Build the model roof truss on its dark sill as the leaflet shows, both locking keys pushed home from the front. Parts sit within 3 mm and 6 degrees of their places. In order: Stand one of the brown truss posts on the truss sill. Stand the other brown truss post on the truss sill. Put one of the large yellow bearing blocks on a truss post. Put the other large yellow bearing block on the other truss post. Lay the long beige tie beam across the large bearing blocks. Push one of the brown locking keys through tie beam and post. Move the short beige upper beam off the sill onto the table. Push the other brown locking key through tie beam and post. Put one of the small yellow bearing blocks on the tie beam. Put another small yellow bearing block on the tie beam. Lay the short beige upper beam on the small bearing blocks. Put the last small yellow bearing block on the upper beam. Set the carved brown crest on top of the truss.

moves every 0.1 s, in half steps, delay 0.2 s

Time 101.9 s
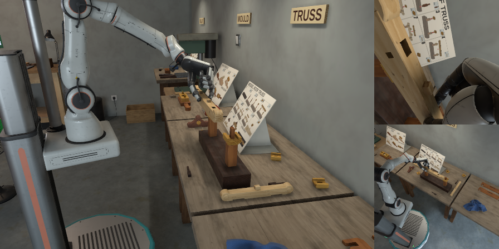C522 R520579527510577437599501517013t522543676i523589677m510564589r485561580l469560572e396488516

R562490443
R543530460500502497500
R516558482
R500558497
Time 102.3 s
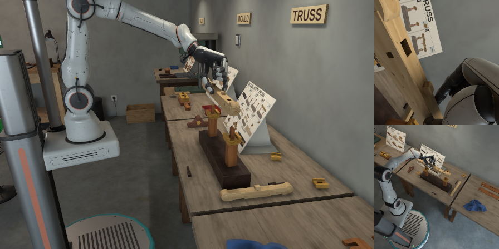C522 R534574516509577437599502516013t522543676i523589677m510564589r485561580l469560572e403489517

R497542500
R496522502
hold
hold
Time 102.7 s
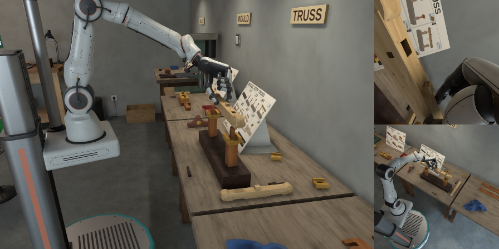C522 R535585515509577437599501515013t522543676i523589677m510564589r485561580l469560572e406490518

hold
hold
hold
R499502499499500499500
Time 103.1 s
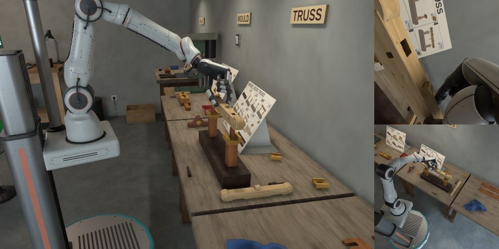C522 R535585515510577437599501516013t522543676i523589677m510564589r485561580l469560572e406490518

R499508499
R497512500500502497500
R496510499498502496500
R496508499
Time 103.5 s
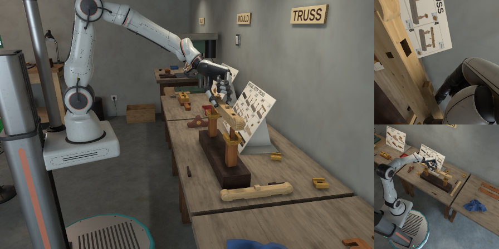C522 R535587515510577437599500515013t522543676i523589677m510564589r485561580l469560572e407490518

R499504499
R499504499
R499504499
R497502500
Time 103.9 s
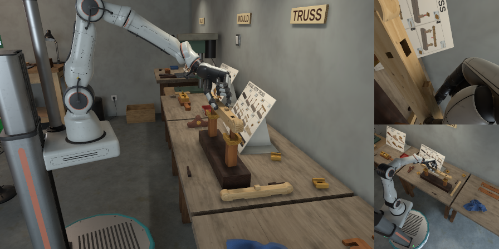C522 R535589514511576436599499515013t522543676i523589677m510564589r485561580l469560572e408491519

R497502500
R499504499
R499504499
R499504499
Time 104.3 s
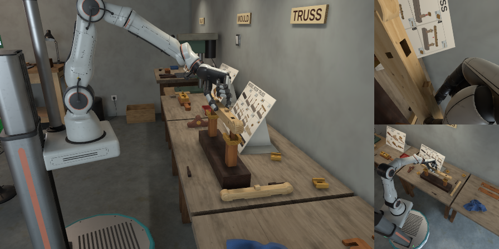C522 R535590515511576436599499515013t522543676i523589677m510564589r485561580l469560572e408491519

R497502500
R497500500
hold
Rt504529490r500501499
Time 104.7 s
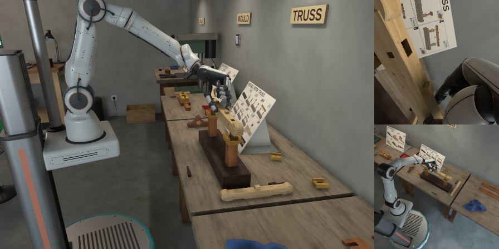C522 R535591515511576436599499515013t522543676i523589677m510564589r485561580l469560572e409491519

hold
R499500499
R499512499
R499524499
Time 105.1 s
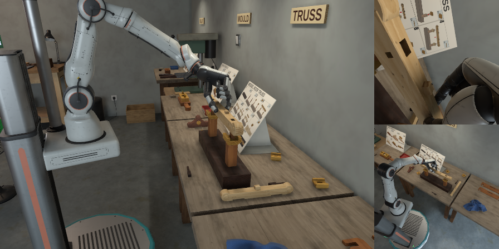C522 R535592515511576436599499515013t522543676i523590677m510564589r486561579l469560572e409491519

R497526500
R497520500
R497516500
R499512499
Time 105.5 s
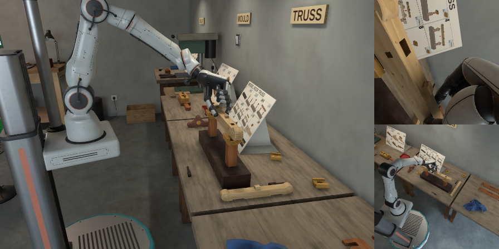C522 R535597515511576436599499515013t522543676i523590677m510564589r486561579l469560572e411492520

R499508499
R499504499
R497502500
R497500500
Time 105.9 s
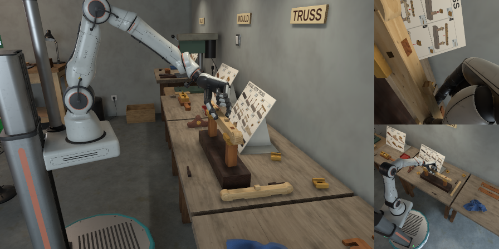C522 R535600514511576436599499515013t522543676i523590677m510564589r486561579l469560572e413492520

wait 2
R499500499t503526492i503477493
Rt502509499i500497500m499499502r500500501
Rt500483504i498521504m499500503r500498503l501499502
Rt498458503i498549501m500500508r500498505l501498505
Rt498453500m500499509r500498507l501497509
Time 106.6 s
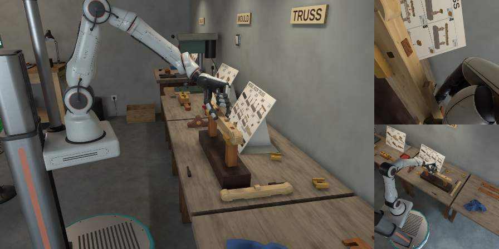C522 R535600515511576436599498515013t522543676i522592678m509563590r486561580l469559572e413492520

Rt500464496i501530495m500500509l501498506
Rt501479496i501514496m500500508r500496506l500499503
Rt501488497m500499506r500497505l500500502
Rr500499504l500500502
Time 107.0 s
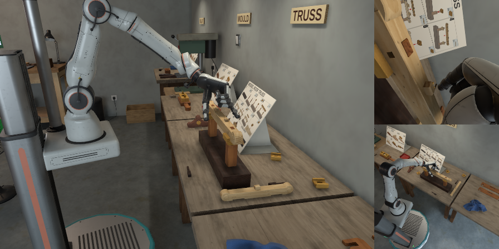C522 R535600514511576436599499515087t521493677i521640679m509563601r486558588l470556580e413492520

Rr500501502l501500502
Rr500501502l501500502
hold
Rr500501501l500499502
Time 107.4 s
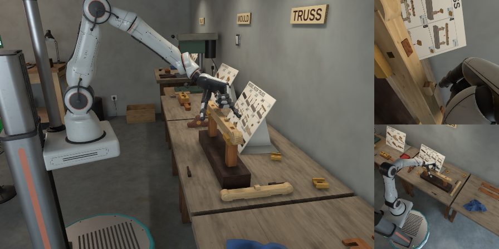C522 R535600514511576436599499515098t521484675i521645677m509562606r486556593l470556583e413492520

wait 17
R497496500t500502501i500499500
R495480506501498499500t500513502i500493501
R489462509504498498500t500518502i500489501
R476460494513494495500i500493499
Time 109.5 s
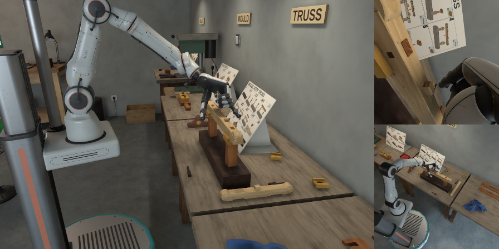C522 R535599515511576436599498515091t521488676i521639679m509562606r486557594l469555585e412492520

R462472470522488491500t500509499i500496498
R452492449529486489500t500510500i500494499
R450510439534488490500t500511500i500489500
R451526435534490493500t500512500i500488500
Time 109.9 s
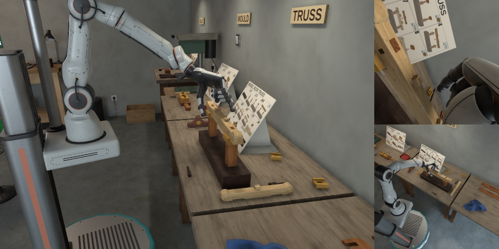C522 R528593511520583449597490522068t522506677i521630678m509562606r486557594l469555585e396488514

R453532437535494497500t500509500i500489500
R454540438535498503500t500508496i500489494
R457548435536500509500t500508490i501488492
R460564435534502513500t501510483i502485490
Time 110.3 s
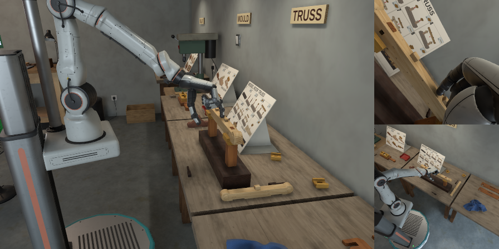C522 R520597501526592470595481524052t522518677i520622678m509562606r486557594l469555585e387488511

R461574439536504517500t500506488i502486484
R468556446534504516500t501503491i502488487
R470550450533502517500t502507493i502491492
R472550454533502517500t501505495i501497498
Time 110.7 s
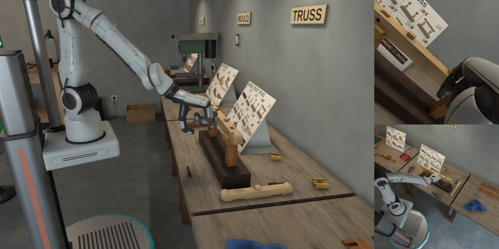C522 R511610488518598499597483518030t522530660i523600658m509562606r486557594l469555585e394488508

R474550457533504517500i500498500
R476554458533504517500
R477560460534504516500t500501500
R480566465532504513500
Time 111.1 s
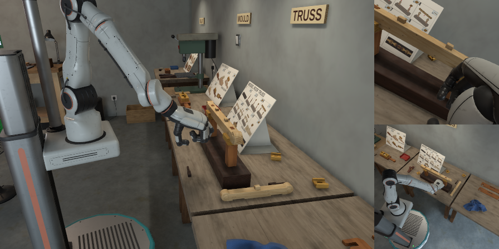C522 R504621480506597524599491513023t523535655i524596657m509562606r486557594l469555585e407492496

R484568474526504510500t501504499i501497499m500500499r500500499l501501499
R488558489516502507500t501502500i500500499m500501500r499500500l501500500
R493544499506502503500r499500500
R497522503i500501500m500500501r500500501
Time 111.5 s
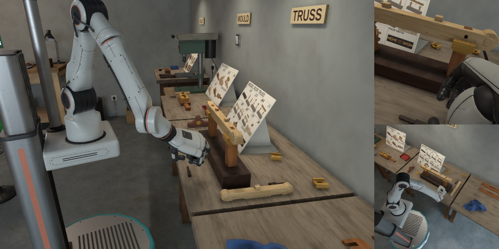C522 R501634475499591542599496510020t524537654i524594656m509562605r486557593l470556584e418498484

hold
hold
hold
R499498501500500500500
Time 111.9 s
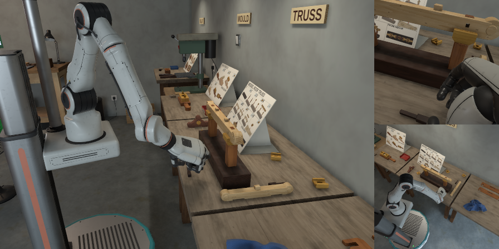C522 R500638475499590543599496510020t524537655i524595656m509562606r486557594l470555585e421501480

R499502501t500503500i500498501
R497512506t500503499i500498500m500500499r500500499
R498524511t500509497i501493497m500500496r500501496l500501497
R498538517t500501499i500498499m500500499r500500499l500501500
R498548517t501505498i501493498m500500498r500500498l500501498
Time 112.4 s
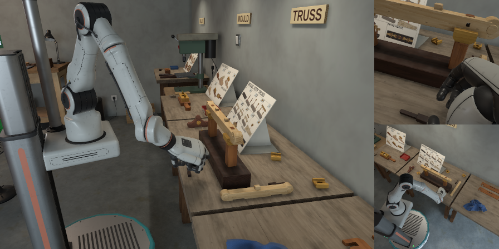C522 R500640476499590543599497510016t524540654i524594656m509562605r486557594l470555585e423502479

R496552519499500499500t500497502i499502502m500500502r500500502l500500502
R498546517
R499534513
R497522509
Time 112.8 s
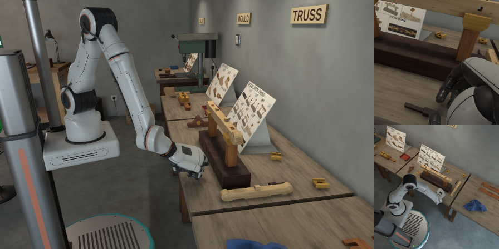C522 R500650479499590543599496510012t525543654i525590656m509562604r486557593l469556584e429507476

R499510504
hold
hold
R499504504t499503501i500497500
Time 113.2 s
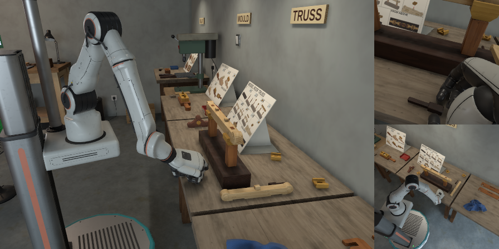C522 R500654481499590543599496510015t525541654i524592656m509562605r486557594l469556585e430509475

Rt499509501i501492500
Rt500504501i501495500
Rt499502500i500498499m500500499r500500499l501500499
R500504503t499504498i500497497m500500496r500500496l501500496
R500504503t500506498i501495497m500500495
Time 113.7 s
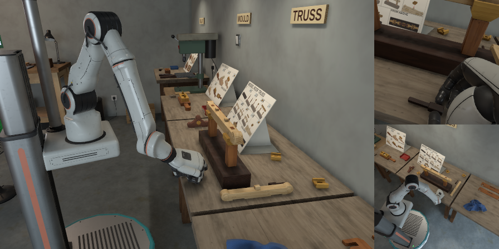C522 R500654481499591542599497510006t526547654i525587657m509562605r486557594l469556585e430509476

Rm500500495r500500496l501501496
Rt499504500i500497500m500500495r500500496l501501496
Ri500497500m500500496r500500496
Rt499504500m500500496r500501496l500501497
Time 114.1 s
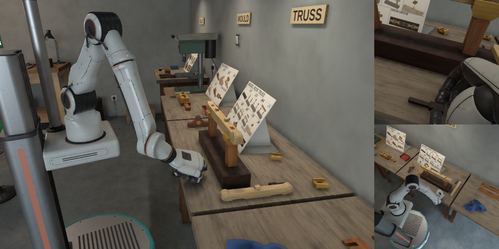C522 R500655481499591542599496510000t526551652i526583654m509562599r486557589l470557580e431509476

Rt500505499i501495499m500500496r500501496l500501497
Rm500500496r500501496l500501497
Rm500501496r499501496l500501497
Rt500506499i501495498m500501497l500501497
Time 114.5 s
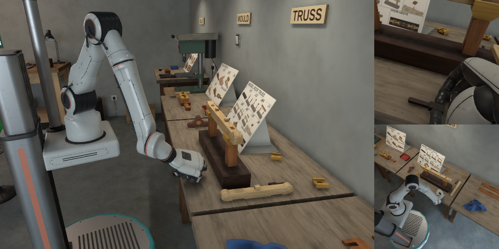C522 R500655481499591542599496510000t526551653i526582655m509562593r486558584l470558576e431509476

R499498501m500502498r499502498l500501498
R499482501
R500460500499504501500
R501436499496512504500t500505498m500500499r500502499
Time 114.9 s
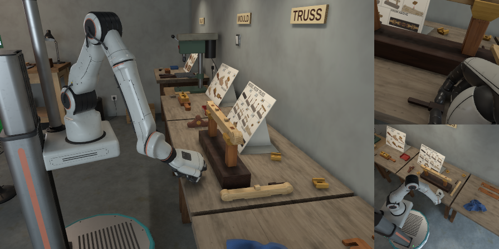C522 R500654481499591542599496510000t526552653i526582655m509564590r486559580l469559573e430508476

R504426498495520506500t500504498
R506428497493526507500t500505498
R507438496493530507500t500506498i500494498
R507452496493532507500
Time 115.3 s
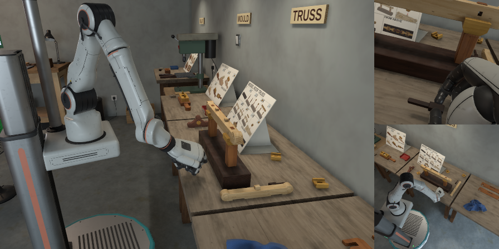C522 R501641480501592540600499498000t525552654i526582656m509564589r486561579l469559572e419498487

R507458496493534504500
R505462494493534504500i501493497
R505464494494534503500
R508466494494536500500
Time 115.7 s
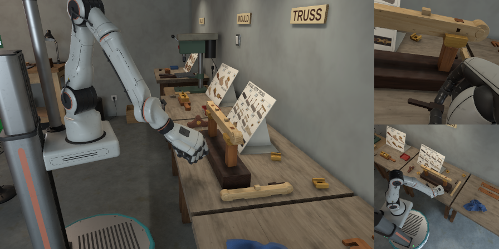C522 R502631479507593535596503474000t525552654i526582656m509564589r486561579l469559572e408492497

R507468496494534500500
R507470496496534499500
R508470494497536497500
R505474494499534499500
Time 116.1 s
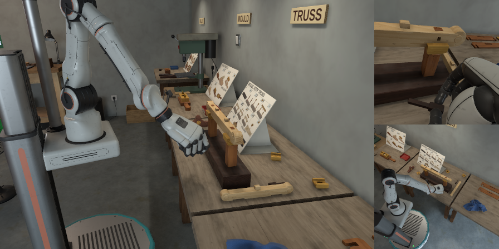C522 R505624477515594529586503449000t525552654i526582656m509564589r486561579l469559572e400489504

R508474494499534499500
R508476494498534496500
R508476494498536496500
R510476495500536494500
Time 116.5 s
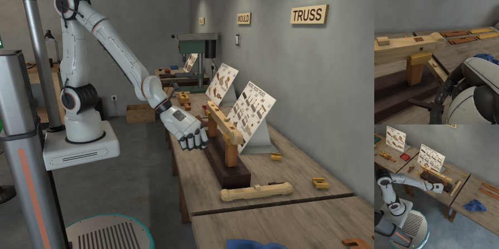C522 R507618475524594524569501428000t525552654i526582656m509564589r486561579l469559572e394488508

R508476497500534494500
R510478495501534496500
R513478495501534496500
R515480495500534494500
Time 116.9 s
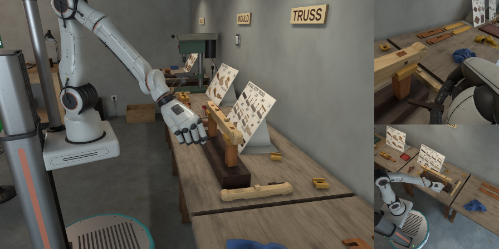C522 R509612474534593516547498412000t525552654i526582656m509564589r486561579l469559572e392488510

R517480497500536494500
R518482498501534496500
R524484498500528497500
R530490500499518499500
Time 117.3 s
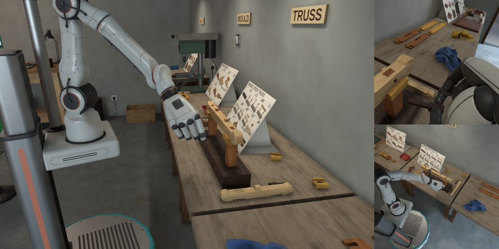C522 R512608472541591507522498402000t525552654i526582656m509564589r486561579l469559572e395488510

R533496503500510500500
R521498504
Rt501507497
Rt501506498i501495498
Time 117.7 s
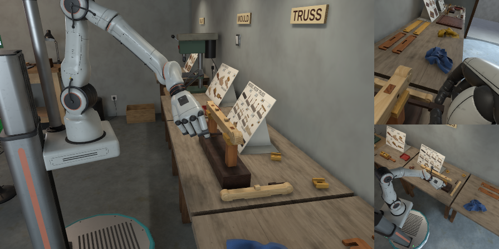C522 R519606472542591502509498400000t525552654i526582656m509564589r486561579l469559572e401489510

Rt501503499i500497499
R499500499500500497500m500500502r500500501l501500501
R503500500r500499502l501499502
R507500501501502496500m500499503
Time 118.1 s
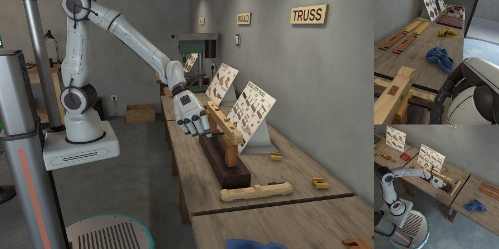C522 R519606472543590502510498400000t525552654i526583657m509564589r486561579l469559572e401489510

R511498502503502494500
R511498502501502496500
R507498501500502497500
R507500501
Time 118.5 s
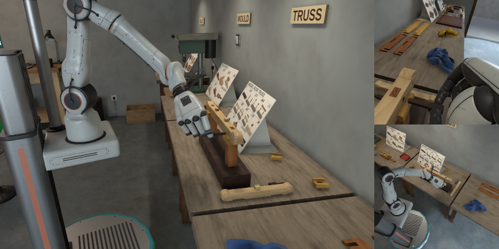C522 R521606473546589503509499400000t525552654i525583657m509563592r486560581l469558574e403489510

R507498501
R507498501
R506498503
R506498503
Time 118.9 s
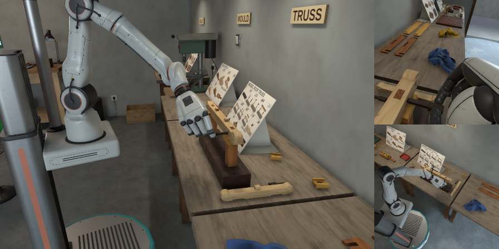C522 R523606473546589502508498400000t525552654i525583657m509563592r486560581l469558574e404490510

R503498500
hold
R499500499
hold
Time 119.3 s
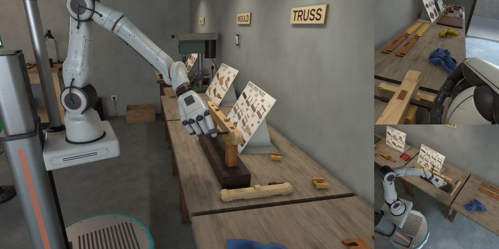C522 R524606473546589502508498400000t525552654i525583657m509563592r486560581l469558574e405490510

hold
hold
hold
R499500501
hold
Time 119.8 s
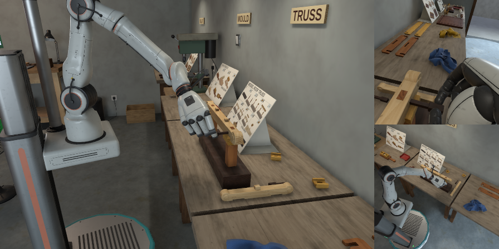C522 R524606473546589502508498400000t525552654i525583657m509563592r486560581l469558574e405490510

hold
R497498500
hold
R507498501
